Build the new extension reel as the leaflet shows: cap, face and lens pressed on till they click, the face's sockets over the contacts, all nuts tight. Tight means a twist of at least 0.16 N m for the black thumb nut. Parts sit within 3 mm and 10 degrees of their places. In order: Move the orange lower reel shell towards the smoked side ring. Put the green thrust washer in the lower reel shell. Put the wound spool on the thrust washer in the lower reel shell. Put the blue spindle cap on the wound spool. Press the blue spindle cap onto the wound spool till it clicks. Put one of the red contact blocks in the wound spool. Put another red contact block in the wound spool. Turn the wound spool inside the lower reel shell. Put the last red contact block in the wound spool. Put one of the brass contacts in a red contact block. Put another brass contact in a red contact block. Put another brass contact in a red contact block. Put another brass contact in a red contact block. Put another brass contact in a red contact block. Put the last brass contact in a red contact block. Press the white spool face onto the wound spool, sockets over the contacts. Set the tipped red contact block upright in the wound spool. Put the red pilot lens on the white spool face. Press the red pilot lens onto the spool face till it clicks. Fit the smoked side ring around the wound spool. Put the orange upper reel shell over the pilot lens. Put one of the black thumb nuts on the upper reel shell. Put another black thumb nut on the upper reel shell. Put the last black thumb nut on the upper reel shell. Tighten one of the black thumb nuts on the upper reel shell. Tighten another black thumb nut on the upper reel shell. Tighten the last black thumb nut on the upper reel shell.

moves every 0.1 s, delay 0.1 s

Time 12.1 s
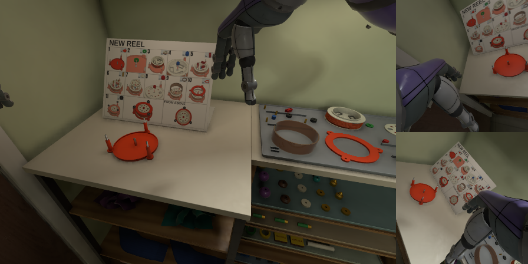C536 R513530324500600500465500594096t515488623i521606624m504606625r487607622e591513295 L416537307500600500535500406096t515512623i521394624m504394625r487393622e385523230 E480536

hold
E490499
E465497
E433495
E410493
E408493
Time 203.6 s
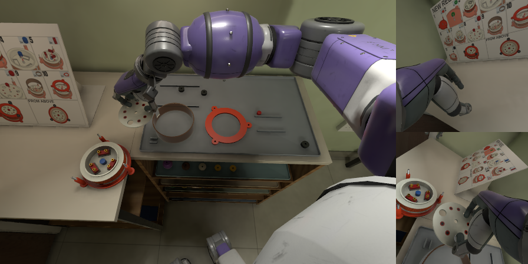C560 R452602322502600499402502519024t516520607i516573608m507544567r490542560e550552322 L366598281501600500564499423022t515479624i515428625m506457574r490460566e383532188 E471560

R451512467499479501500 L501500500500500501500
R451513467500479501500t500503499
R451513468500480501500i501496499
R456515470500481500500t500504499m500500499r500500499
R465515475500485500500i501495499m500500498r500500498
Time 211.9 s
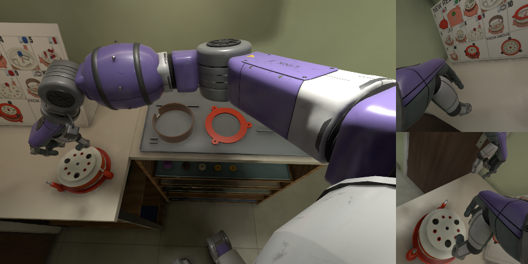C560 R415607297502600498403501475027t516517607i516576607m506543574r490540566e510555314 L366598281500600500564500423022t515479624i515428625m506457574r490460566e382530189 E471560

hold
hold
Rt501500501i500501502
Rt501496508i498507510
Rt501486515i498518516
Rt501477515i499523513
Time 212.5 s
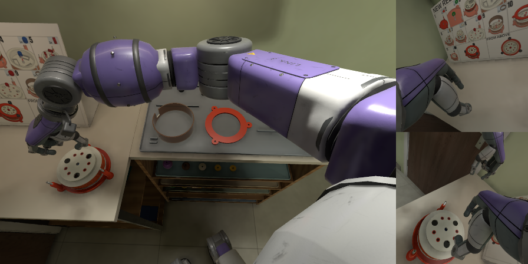C560 R415607297502600498403501475038t517512616i514586619m506543574r490540566e510555314 L366598281500600500564500423022t515479624i515428625m506457574r490460566e382530189 E471560

Rt499476507
Ri501510500
Rt498493499
hold
hold
hold
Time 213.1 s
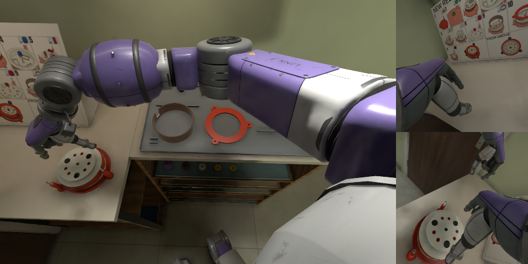C560 R415607297502600498403501475072t515487623i515604624m506543574r490540566e510555314 L366598281500600500564500423022t515479624i515428625m506457574r490460566e382530189 E471560

R522500508500501500500t500507501i500495501
R545499516500502501500t500512501i500489501
R559500522500503501500t500515501i500488500
R560500521500503501500e562498515
R560500521500503501500i500492500e562495511
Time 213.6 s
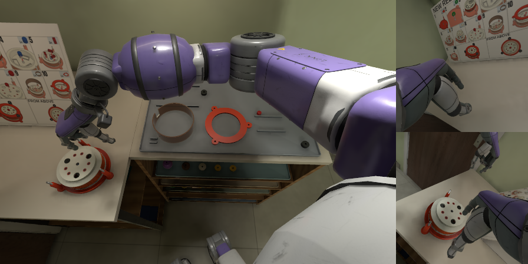C560 R435607304500600498402499479048t515504626i515590625m506543574r490540566e532556320 L366598281500600500564500423022t515479624i515428625m506457574r490460566e382530188 E471560

R558499521499503500500t500503498i500488500e561493506
R559500521499503500500t500508500i500488500e561493501
R559500521500502501500t500512500i500489500e560490496
R559500520500502501500t500512500i500488500e559488492
R559500521500503500500t500510500i500493500e558485488
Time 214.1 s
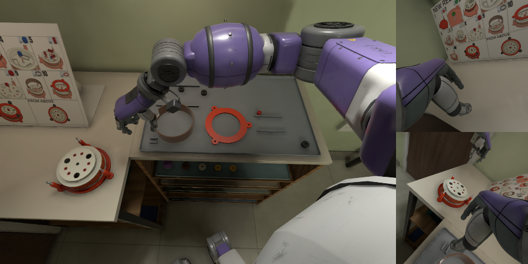C560 R465606315497600499401497483028t515515624i515573626m506543574r490540566e563551320 L366598281500600500564500423022t515479624i515428625m506457574r490460566e382530189 E471560

R558501520499503500500t500509500i500494500e553485485
R557501521499503501500i500499500e550483482
R558503521500503501500t501510498i502485497m500500499r500500499e547482479
R557504520t500501500i500498500m499500500r500500501
R558505520500502500500t500502500i500498500r500500501
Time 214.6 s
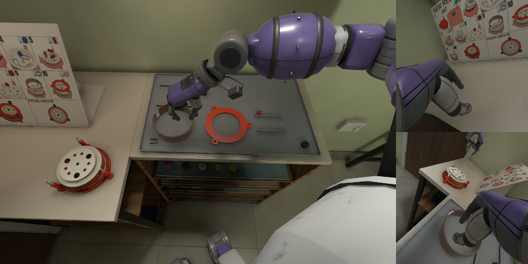C560 R494607325496600499401496488010t516527624i516560624m506543574r490540565e589543311 L366598281500600500564500423022t515479624i515428625m506457574r490460566e382530189 E471560

R558506521500503501500t501517495i502487495m500500498r500500499
R559506522500503501500t499501500i499503500m501500500r500499500
R558506520500503501500m500500501r500500501
R557505520500503501500i498511503r500500501
R557505521500503500500
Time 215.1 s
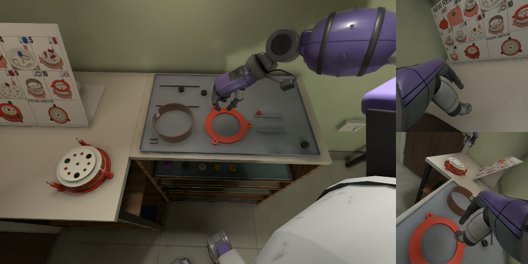C560 R524610336494600499400494494011t515528624i515565625m506543574r490540566e603533299 L366598281500600500564500423022t515479624i515428625m506457574r490460566e382530189 E471560

R557505521500502500500
R557507520500502501500
R549511517500502501500
R537514513501502500500
R520511507
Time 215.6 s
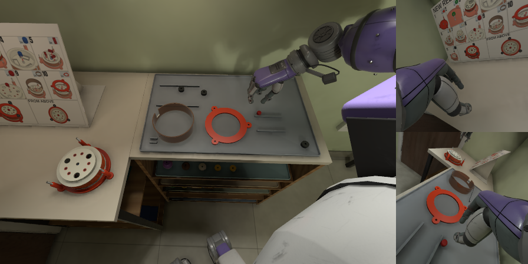C560 R550614345492600500400492498013t515527624i515566625m506543575r490540566e607530295 L366598281500600500564500423022t515479624i515428625m506457574r490460566e382530189 E471560

R507504503500500500500
hold
hold
R500510494
R500519490
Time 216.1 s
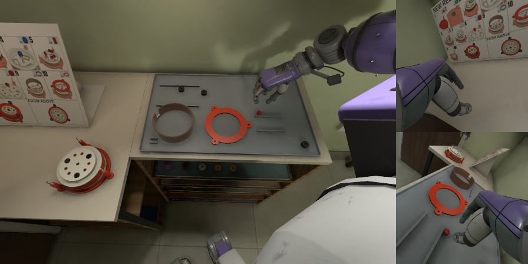C560 R552616345492600500400492498013t515527624i515566625m506543575r490540566e607530295 L366598281500600500564500423022t515479624i515428625m506457574r490460566e382530189 E471560

R500521490
R500516496
R500514499
R500513500
R501508500
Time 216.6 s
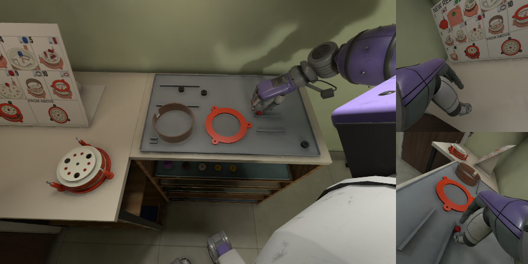C560 R552625343492600500400492498013t515527624i515566625m506543575r490540566e606534296 L366598281500600500564500423022t515479624i515428625m506457574r490460566e382530189 E471560

hold
R500500500
hold
Rt500502500i500497500
Rt500504500i500495500
Ri500495500
Rt500504500i500495500
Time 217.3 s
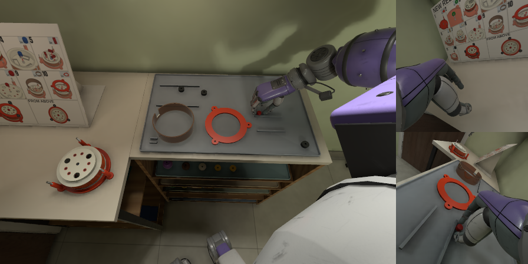C560 R552626343492600500400492498008t515530624i515562626m506543574r490540566e605534296 L366598281500600500564500423022t515479624i515428625m506457574r490460566e382530189 E471560

Rt500503500
Rt500503501
Rt501501500i501497499
Rt501505498i501492497m500500498r500500498
R500499500t501509496i502489496m500500497r500500497
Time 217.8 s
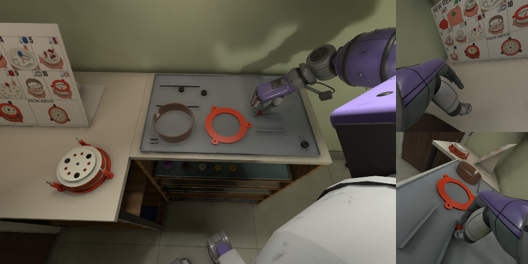C560 R552626343492600500400492498004t515532625i516559626m506543574r490540566e605534296 L366598281500600500564500423022t515479624i515428625m506457574r490460566e382530189 E471560

R500494500t501510497m500500497r500500497
R499485500t501511497m500500497r500500497
R494469498t501510497i501490497m500500497r500500497
R485458494m500500497r500500497
R467466488500499500500m500500497r500500497
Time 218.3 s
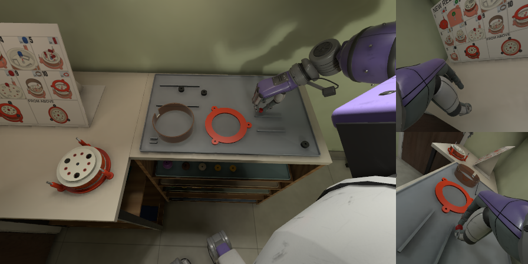C560 R550617342492600500400492498003t515533624i516557625m506544570r490540561e608528293 L366598281500600500564500423022t515479624i515428625m506457574r490460566e382530189 E471560

R450483482500497500500m500500497r500501497
R441494479499496500500m500500497r500501497
R437494478500496500500
R438494478500497500500m500500497r500501498e484517518
R440495478500497500500e480517521
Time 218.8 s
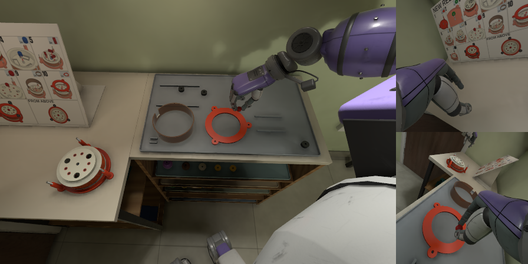C560 R524610333493600500401493492003t515533624i516557625m506544566r490541557e604534298 L366598281500600500564500423022t515479624i515428625m506457574r490460566e382530189 E471560

R439494478500496501500
R440495477m500501499r500501500
R440494478500497501500
R439495478500497500500
R440497478500496500500e454522525
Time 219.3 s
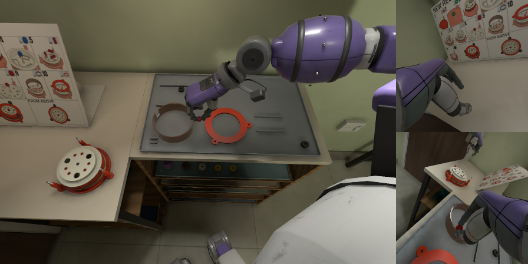C560 R493607321493600499401492486003t515533624i516557625m506545563r490543556e588545311 L366598281500600500564500423022t515479624i515428625m506457574r490460566e382530189 E471560

R439498477500496500500e449521523
R441500478500497500500e448519519
R440500478500497501500
R440501478500497501500
R441501479500497500500
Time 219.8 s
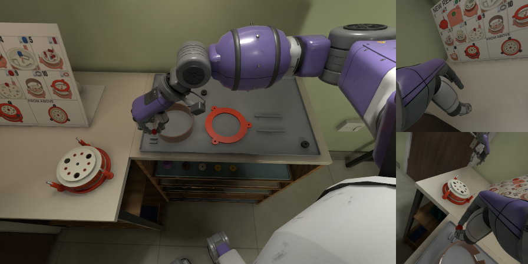C560 R462606310493600498402493480003t515533624i516557625m506545563r490543556e560555320 L366598281500600500564500423022t515479624i515428625m506457574r490460566e382530189 E471560

R439501478500497500500
R439501478501497501500
R440501478501497501500e439505494
R441502478500496501500e439501490
R446504480
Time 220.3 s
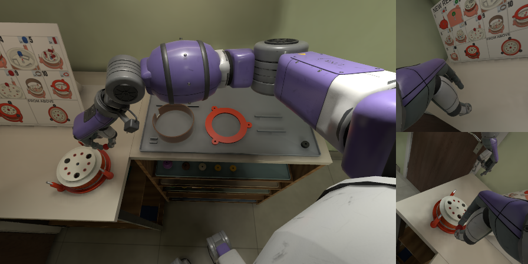C560 R431607298493600498404493475003t515533624i516557625m506545563r490543556e527559318 L366598281500600500564500423022t515479624i515428625m506457574r490460566e382530189 E471560

R454507483501498501500
R473506490
R490503497
R500501502500500500500
hold
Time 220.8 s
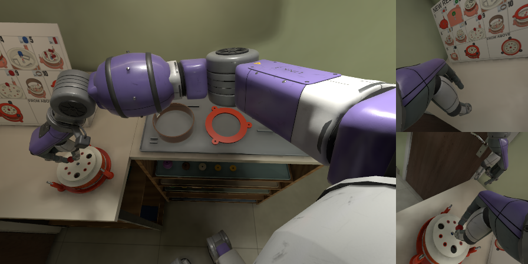C560 R415609292493600498404493472003t515533624i516557625m506545563r490543556e515560313 L366598281500600500564500423022t515479624i515428625m506457574r490460566e382530189 E471560

hold
R501507499
R501514499499500500500
R501515499
R500509500
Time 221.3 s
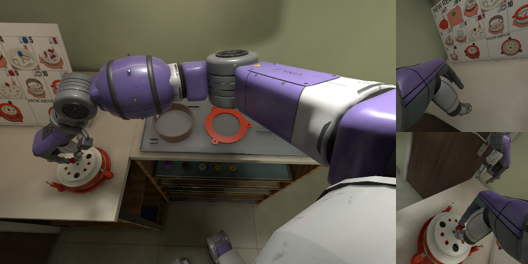C560 R416613292493600497404493472003t515533624i516557625m506545563r490543556e515562312 L366598281500600500564500423022t515479624i515428625m506457574r490460566e382530189 E471560

R499505500
hold
R499502500
hold
hold
